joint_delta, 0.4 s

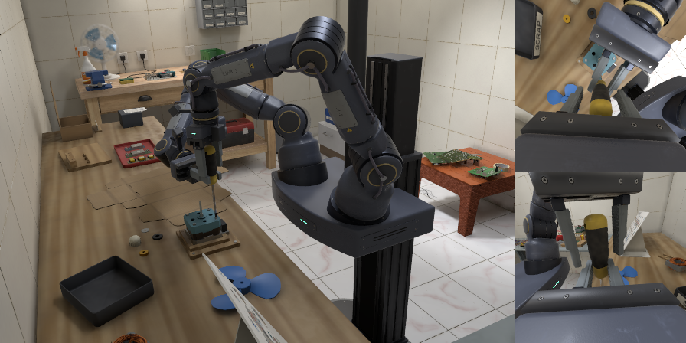R joints 37 53 42 104 35 63 55, 405 -25 201, -25 97 -6, 97 25 -1, 26. L joints -21 35 27 90 -30 75 4, 406 -25 230, 0 0 -100, -80 -60 0, 62. Torso joints 499. Base. Camera 727 977 640, -38 -84 -38, -90 43 -5

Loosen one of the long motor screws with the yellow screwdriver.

R500500500500500500500474 L499502500498500502501458 B500500500
